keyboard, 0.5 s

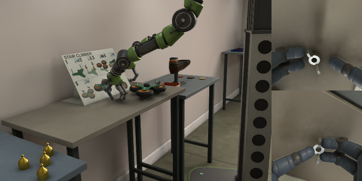R -57 378 1779, 0 100 0, 100 0 -8, 8, tips 0 -12 129, 12 14 132, -12 11 131. L -121 394 1385, 0 100 0, -77 0 63, 36, tips 0 27 130, 12 -26 131, -12 -26 131. Base. Camera 398, -1 24 97, 100 4 0

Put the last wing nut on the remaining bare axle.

R> d13 r92 s57 q8 x8
